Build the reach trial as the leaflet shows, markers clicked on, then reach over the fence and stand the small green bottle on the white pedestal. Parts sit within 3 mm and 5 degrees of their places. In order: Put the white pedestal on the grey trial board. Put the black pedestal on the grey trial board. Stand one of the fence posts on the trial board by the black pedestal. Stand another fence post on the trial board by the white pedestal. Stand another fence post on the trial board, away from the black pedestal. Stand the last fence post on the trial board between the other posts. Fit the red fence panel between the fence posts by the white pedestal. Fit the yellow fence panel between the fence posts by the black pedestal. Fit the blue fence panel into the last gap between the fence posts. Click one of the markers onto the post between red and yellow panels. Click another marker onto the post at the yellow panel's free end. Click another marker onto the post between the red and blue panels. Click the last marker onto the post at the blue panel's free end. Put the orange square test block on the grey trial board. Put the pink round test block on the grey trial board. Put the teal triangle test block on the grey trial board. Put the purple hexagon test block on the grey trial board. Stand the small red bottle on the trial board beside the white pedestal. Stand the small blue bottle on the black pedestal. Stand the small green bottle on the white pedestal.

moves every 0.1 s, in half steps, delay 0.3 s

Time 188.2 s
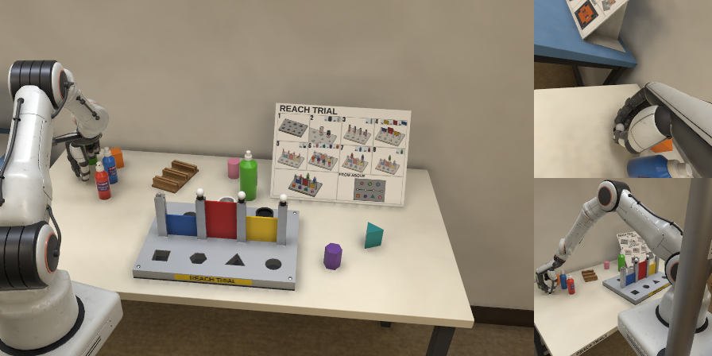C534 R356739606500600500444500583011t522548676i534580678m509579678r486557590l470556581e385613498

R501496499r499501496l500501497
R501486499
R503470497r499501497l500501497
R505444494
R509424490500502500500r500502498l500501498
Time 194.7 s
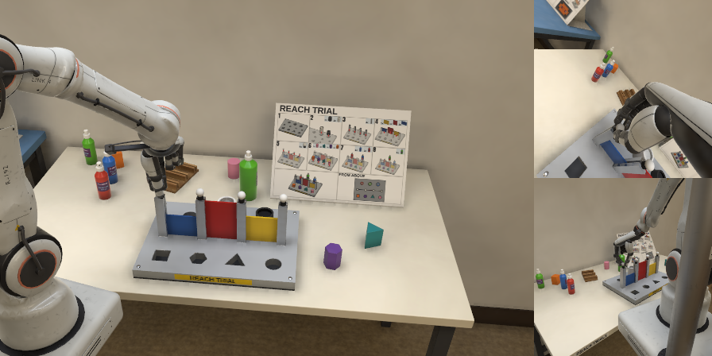C534 R433699530502600502475499597009t521549676i534579678m507578677r485561579l469560572e395574430

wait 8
Rt501519494i498491496m500490495
R500508497t500503499i500498499m500498499
R500512497t500499500i500501500m500501500
Rt500499500i500502500m500501500
Rt500499500i500502500m500502500
Rt500499500i500502500m500503500
Rt500494500i500509500m500510500r500498503l501498503
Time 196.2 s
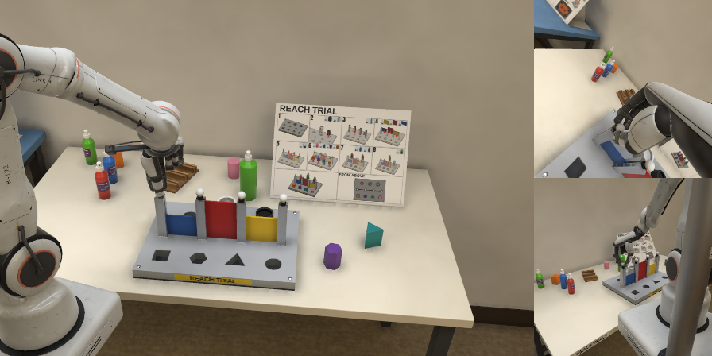C534 R433700530502600502475499597013t521546676i535581678m507580677r485561579l469560572e395574431

Rt500489500i499514500m501515500r500499505l500498505
Rt500485500i499517500m501518500r501496506l501497508
Rt500483500i500517500m501518500r500498508
Rt500485500i500516500m501516500r500500505l500501504
Rt500491500r500501505l501500502
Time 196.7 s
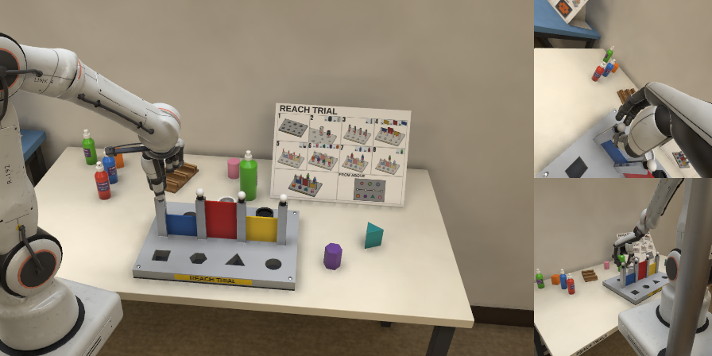C534 R433700530502600502475499597034t521537676i534593677m508593677r486560584l469557576e395574431

Rr500500503l501500502
hold
Rr500499502l500499502
hold
hold
hold
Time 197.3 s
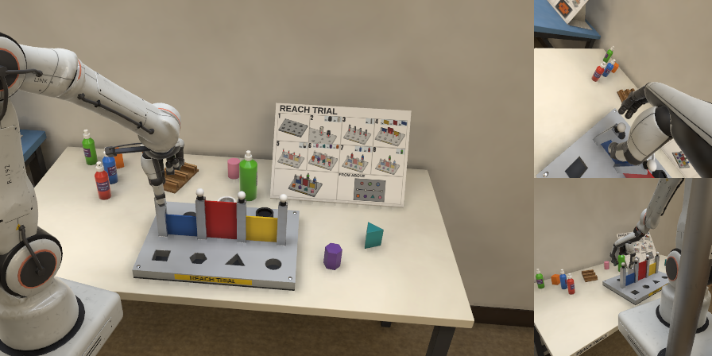C534 R433700530502600502475499597071t521520676i534612677m509612677r486557593l469556584e395574431

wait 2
R500494497
R500484497
R500474497
R500470500
R497466506
R488458519500502500500
R477456538500506500500
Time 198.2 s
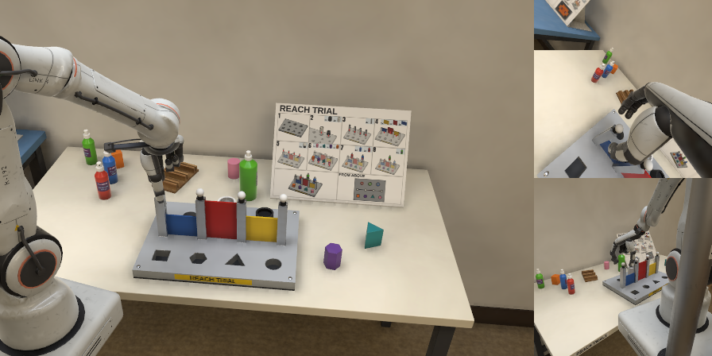C534 R433697529502600502475499597071t521520676i534612677m509612677r486557593l469555584e394574429

R462466563499514501500
R455480580499522501500
R455492580501524501500
R456496573503526500500
R461500565503526500500
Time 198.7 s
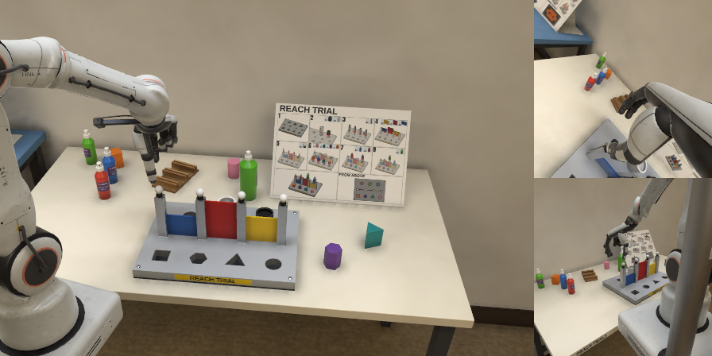C534 R427687540502600501483500599071t521520676i534612677m509612677r486557593l469555584e392574427

R464500559503524500500
R466502556503522500500
R466504556504520501500
R468506554504520501500
R468506554503520500500
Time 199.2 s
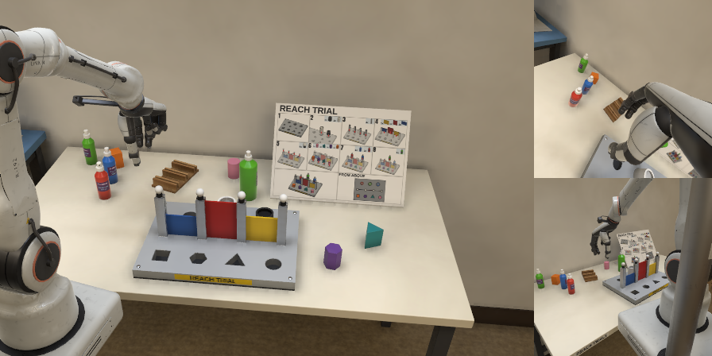C534 R416687559502600499507501600071t521520676i534612677m509612677r486557593l469555584e394575436

R466506556503522500500
R464508562501524501500
R460510569500526500500
R456512576500530500500
R452512583503534500500
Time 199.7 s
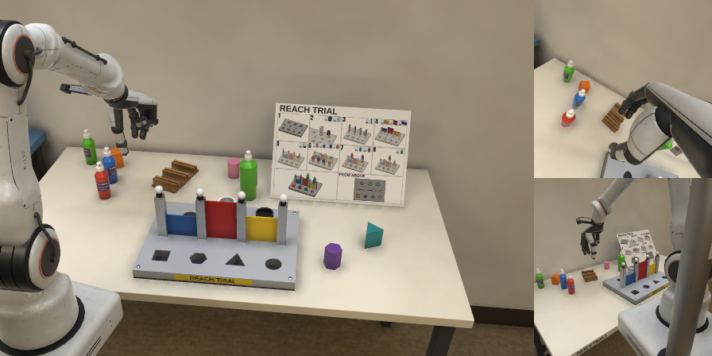C534 R407689574501600500526500596071t521520676i534612677m509612677r486557593l469555584e393577448

R450516589503536500500
R448520588501536499500
R451526585501534499500
R451530585503534500500
R455538580503534500500
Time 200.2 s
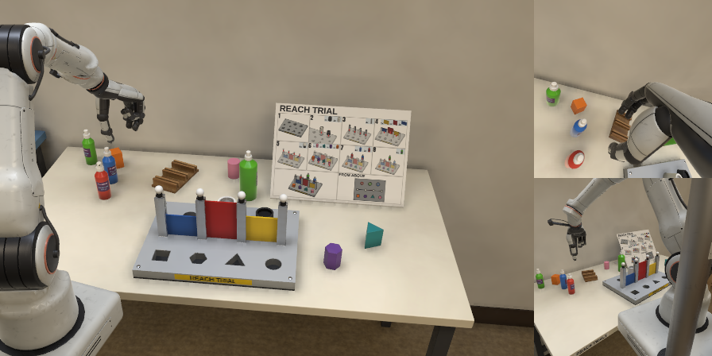C534 R394693597500600499554501584071t521520676i534612677m509612677r486557593l469555584e388586469

R459544573501532501500
R464552562501528501500
R470558551503524500500
R474564544503522500500
R483562531503516500500
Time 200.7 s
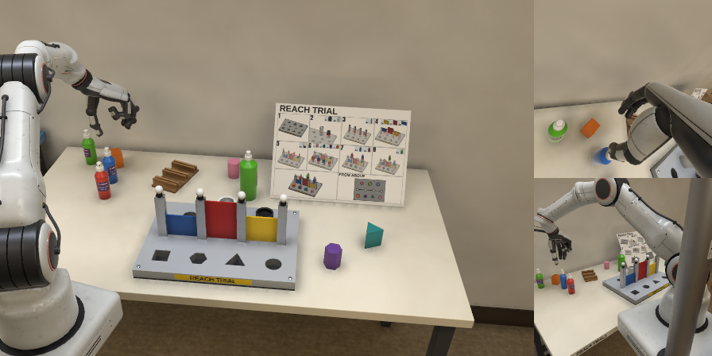C534 R382703619500600499578501563071t521520676i534612677m509612677r486557593l469555584e378608494

R490558518501508501500
R495544509
R499530501
R500520500501500499500
R501514499
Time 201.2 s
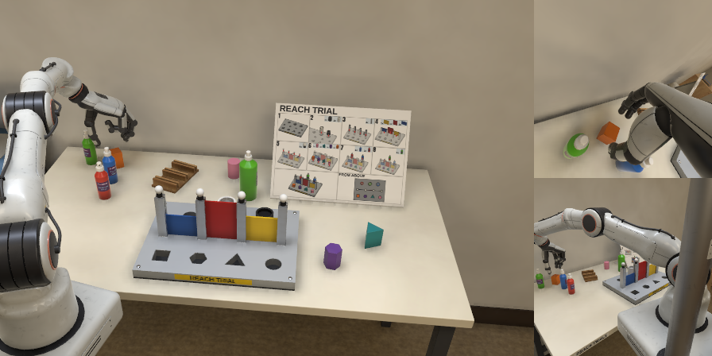C534 R376721628499600499587501550071t521520676i534612677m509612677r486557593l469555584e372637508

hold
hold
hold
hold
hold
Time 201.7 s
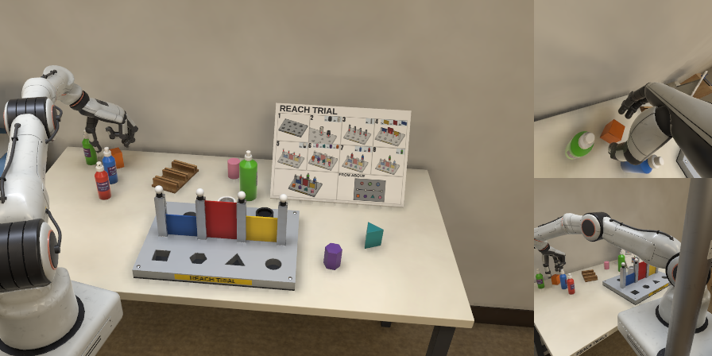C534 R376725629500600500587500550071t521520676i534612677m509612677r486557593l469555584e372639508

hold
hold
R501496496
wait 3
R505508497t500503500i500498500m500499500
R510516498501502501500t500505500i500496500m500496500
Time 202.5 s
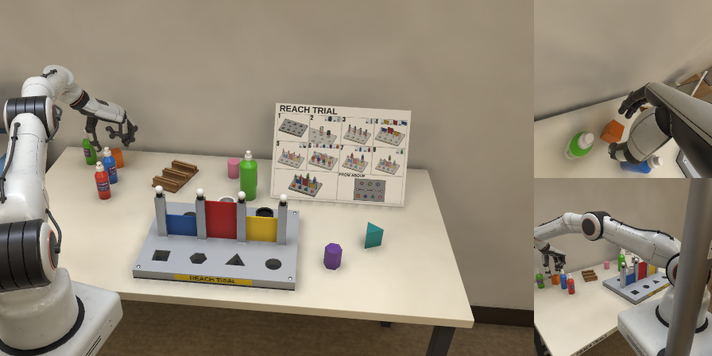C534 R376724628500600500587500550071t521520676i534612677m509612677r486557593l469555584e372638508

R510526498t500505500i500496500
R507528498t500504500i500496500m500496500
R503526497t500504500i500496500m500496500
R501518499i500496500
R500512497t500504500i500496501m500496501
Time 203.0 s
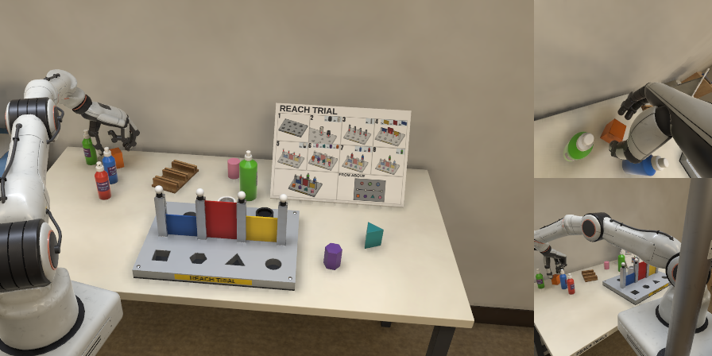C534 R378729629500600500587500549062t521525676i534608678m509608677r486557593l469555584e372639509

R500508497t500504500i500496501m500496501
R501502499t500504500i500496500m500496500
Rt500504500i500494500m500495500
Rt500504500i500494500m500495500
Rt500504500i500495500m500495500
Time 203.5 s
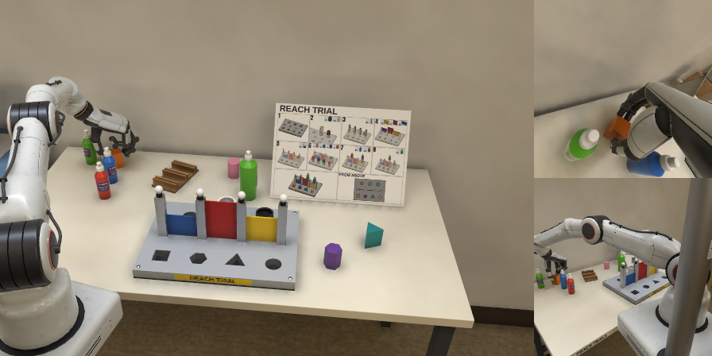C534 R378734629500600500587500549050t521531677i534601678m509602678r486557593l469555584e372642509

Rt500504500i500494500m500495500
Rt500504500i500494500m500495500
Rt500499500i500499500m500495500
Rt501507499i499496499m500498499
Rt502521495i498490497m499493497r500501497l501501497
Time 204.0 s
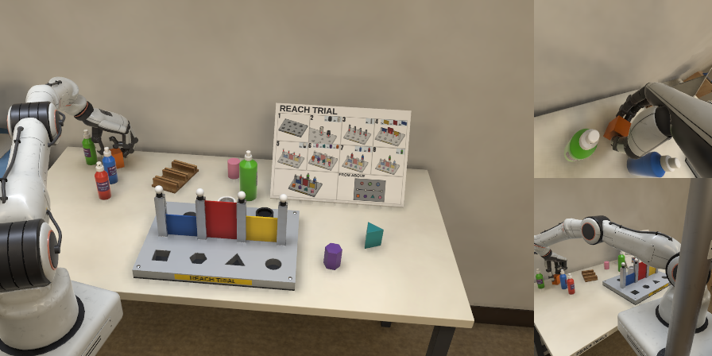C534 R378734629500600500587500549038t521535677i534594679m509595678r486557593l469555584e372642509

Rt503534490i498484495m499487494r500500496l501501496
R501496496t503535489i498482494m499485494r500500496
R501488496t503535489i498481494m500484494r500500496l501501496
R500478497r500500496
R501462499m499484494r500501496l501501497
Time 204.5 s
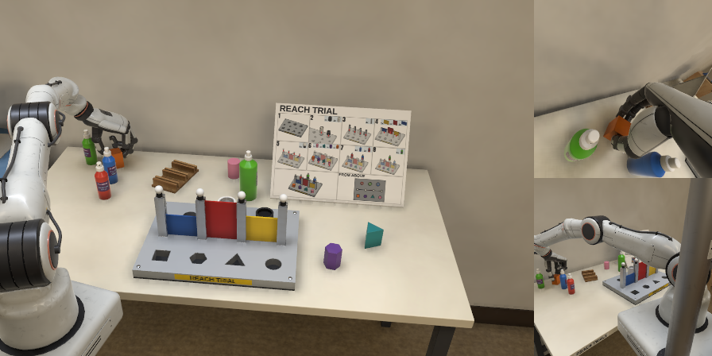C534 R378734629500600500587500549034t521537676i534592678m509593678r486557590l470556581e372642509

R501450499r500501496l500501497
R503442497
R501440496t504535489r499501496l500501497
R501454496
R503468497r499501497l500501498
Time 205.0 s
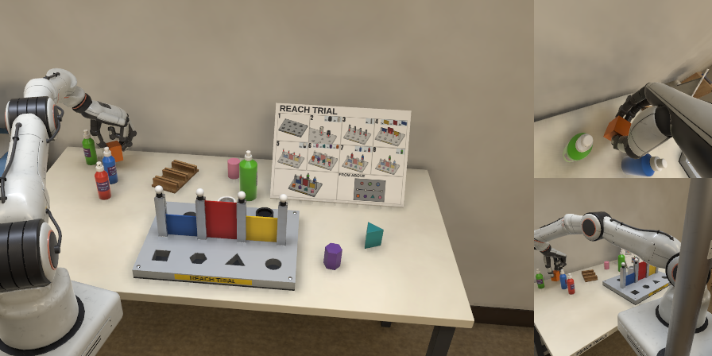C534 R378726629500600500587500549034t521537676i534592678m509593678r486558584l470558576e372639508

R503484497
Rr500502499
R500498497
hold
B500499500
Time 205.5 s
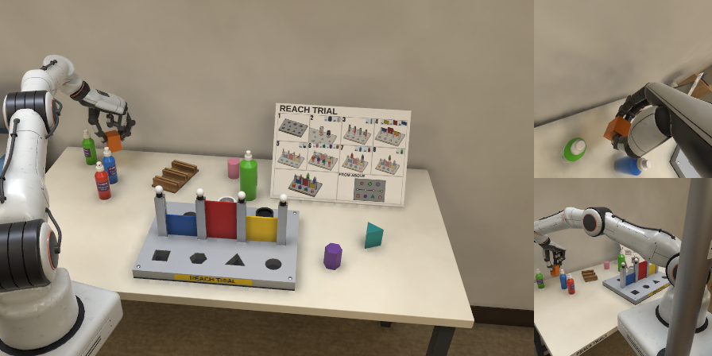C534 R378717629500600500587500549034t521537676i534592678m509593678r486559580l469559573e373634507

B499492500
B498479500
B497465500
B496453500
B496445500
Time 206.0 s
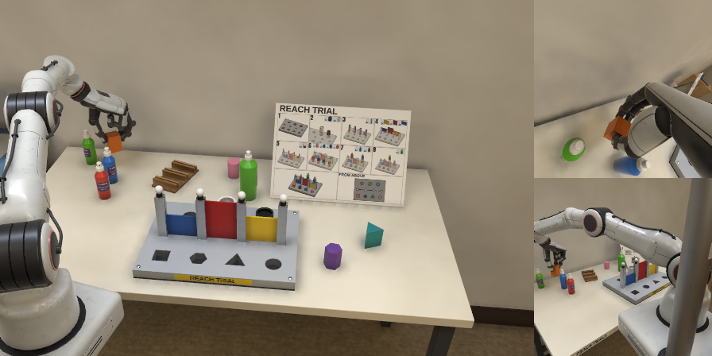C534 R379717628500600500587500549034t521537677i534592678m509593678r486560580l469559573e374635507

B496441500
B495442500
B495445500
B496454500
B498465500
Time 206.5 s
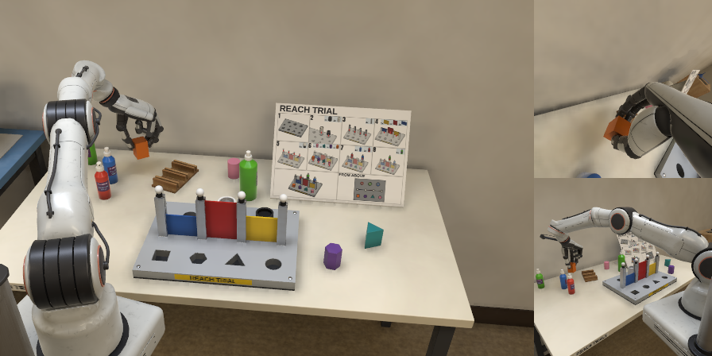C534 R406717617500600500587500549034t521537676i534592678m509593678r486560580l469559573e397634497

B499479500
hold
hold
hold
hold
